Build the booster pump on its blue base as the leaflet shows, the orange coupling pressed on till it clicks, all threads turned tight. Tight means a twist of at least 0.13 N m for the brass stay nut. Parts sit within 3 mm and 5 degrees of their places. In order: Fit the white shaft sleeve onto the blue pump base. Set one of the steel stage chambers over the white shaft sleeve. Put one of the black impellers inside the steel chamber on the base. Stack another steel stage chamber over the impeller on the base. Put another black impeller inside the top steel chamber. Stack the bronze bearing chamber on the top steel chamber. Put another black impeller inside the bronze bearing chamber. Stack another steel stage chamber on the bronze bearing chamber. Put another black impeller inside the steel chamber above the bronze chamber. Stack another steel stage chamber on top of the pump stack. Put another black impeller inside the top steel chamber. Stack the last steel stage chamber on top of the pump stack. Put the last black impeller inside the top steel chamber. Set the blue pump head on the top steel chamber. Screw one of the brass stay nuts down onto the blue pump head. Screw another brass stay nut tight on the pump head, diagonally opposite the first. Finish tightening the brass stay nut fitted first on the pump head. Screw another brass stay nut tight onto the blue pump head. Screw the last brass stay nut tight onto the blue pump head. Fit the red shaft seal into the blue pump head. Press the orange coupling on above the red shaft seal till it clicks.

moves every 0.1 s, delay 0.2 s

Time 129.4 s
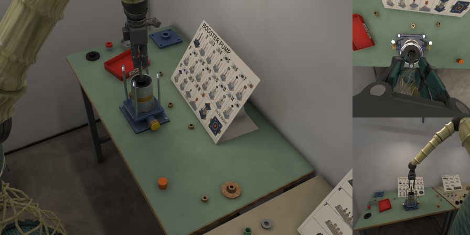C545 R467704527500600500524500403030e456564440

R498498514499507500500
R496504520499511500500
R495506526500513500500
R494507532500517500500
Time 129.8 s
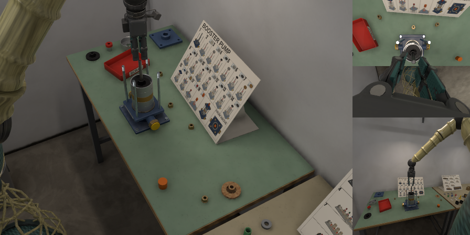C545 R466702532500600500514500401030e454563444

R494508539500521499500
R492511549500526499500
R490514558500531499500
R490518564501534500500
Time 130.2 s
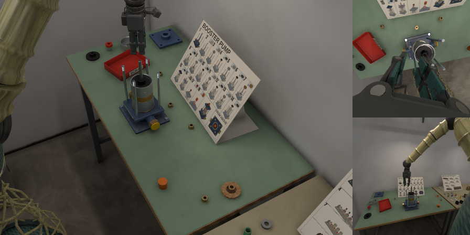C545 R464704546500600499489499401030e446567462

R490521566501536499500
R490525564501537499500
R489529563501537499500e467538561
R490532562501536499500e469544558
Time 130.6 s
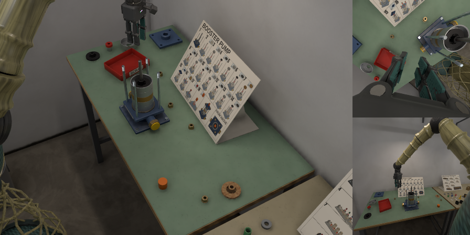C545 R459714576500600499436499423030e434578489

R491535560501536499500e471549554
R492538558501537499500
R492540557501537499500
R492541557501536499500
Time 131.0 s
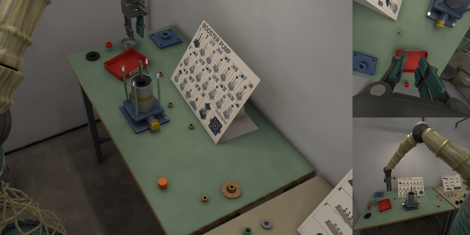C545 R455727599500600499408499461030e421599513

R492541556501535499500
R493538552501533499500
R494534546501530499500
R495528539501525499500
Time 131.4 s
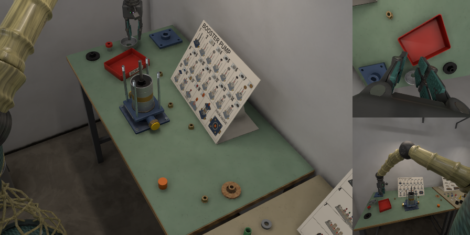C545 R451746626500600499402500518030e414629529

R496523531502520499500
R497517523502515499500
R500511515501510499500
R501505508501506499500
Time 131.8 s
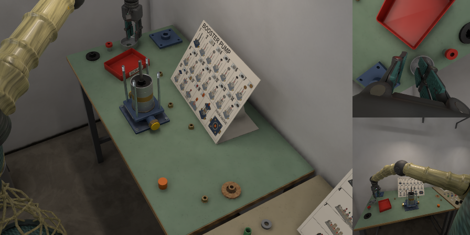C545 R448756639499600499411500545030e413655534

hold
R501499500
R501499499500499500500
R501500500
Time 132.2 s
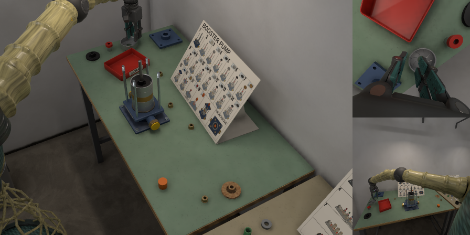C545 R448758642500600500415500552030e413660534

hold
hold
hold
R500513499
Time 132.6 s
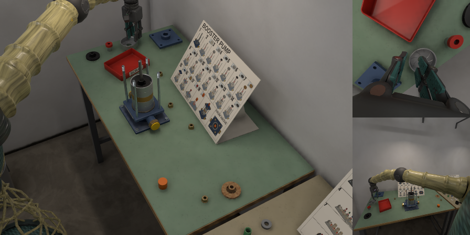C545 R448758642500600500414500551030e413661534

R500525499
R499529499
R500521501
R499511500
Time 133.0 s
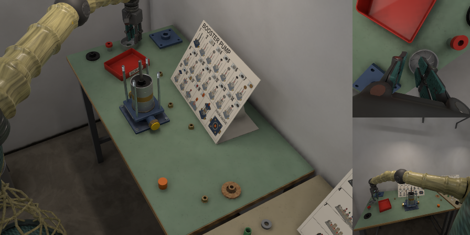C545 R448765642500600500414500551030e414668534

hold
hold
hold
R500500500500500500470
